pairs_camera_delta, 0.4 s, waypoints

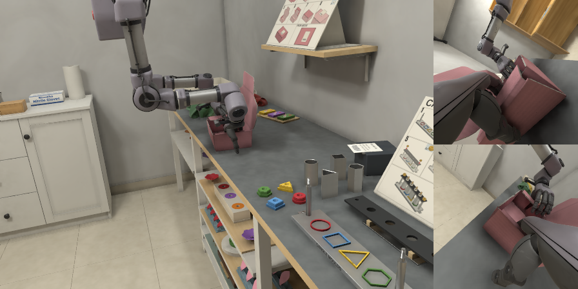R 69 10 1466, 20 91 37, -24 -32 92, 64, tips 15 7 124, 24 87 126, 5 86 125, -14 87 122, -36 87 109. L 54 -102 1671, 54 84 -8, -9 15 98, 70, tips 14 -3 125, 24 -88 126, 5 -87 125, -15 -92 122, -37 -87 109. Base. Camera 1318, -8 -94 -33

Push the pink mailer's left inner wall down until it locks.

R: position x=-3 y=+8 z=+3 rotation rx=-0.8 ry=+0.2 rz=-0.3 grip=+4 thumb thumb_x=+0 thumb_y=+0 thumb_z=+0 index index_x=+1 index_y=+7 index_z=-1 middle middle_x=+0 middle_y=+0 middle_z=+0 ring ring_x=+0 ring_y=+0 ring_z=+0 little little_x=+0 little_y=+1 little_z=+0 | L: position x=-2 y=-20 z=-7 rotation rx=-3.8 ry=+0.9 rz=+0.0 grip=-12 thumb thumb_x=+1 thumb_y=-5 thumb_z=+1 index index_x=+0 index_y=-3 index_z=+0 middle middle_x=+0 middle_y=-1 middle_z=+0 ring ring_x=+0 ring_y=+1 ring_z=+0 little little_x=+0 little_y=+1 little_z=+0 | base forward=+0 left=+0 turn_left=+0.0
